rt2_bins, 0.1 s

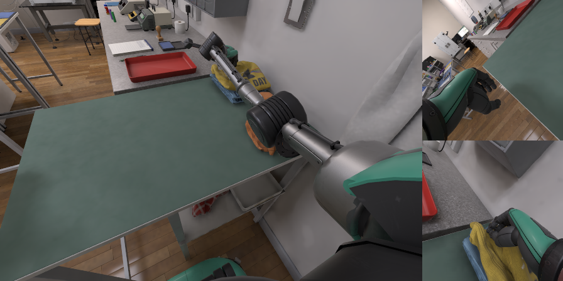R 758 -407 963, 23 -30 -93, 58 -72 38, 0, tips 15 52 120, 24 55 125, 4 51 124, -12 50 122, -27 51 109. L 498 331 978, 16 -6 -98, -93 32 -17, 27, tips 15 -26 125, 21 -67 125, 4 -68 125, -13 -68 121, -28 -70 109. Base. Head -25 42. Camera 126 -35 1303, 59 -31 -74, -42 -91 5

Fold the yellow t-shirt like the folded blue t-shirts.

0 129 128 130 129 131 128 255 127 124 130 129 130 129 127 129 129 128 128 128 127 130 128 128 128 128 128 128 128 183 128 128 128 128 128 128 128 128 128 128 128 128 128 128 128 128 128 128 128 128
